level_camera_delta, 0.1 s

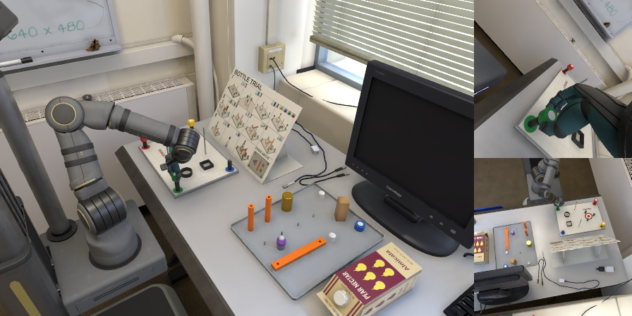R -212 725 884, 0 100 0, -54 0 84, 22, tips 13 20 104, 20 55 105, 5 56 105. Base. Camera 1541, -1 60 80, 100 1 0

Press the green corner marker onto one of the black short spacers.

R500506500500500500485t500506498i500497499m500495499 B500500500
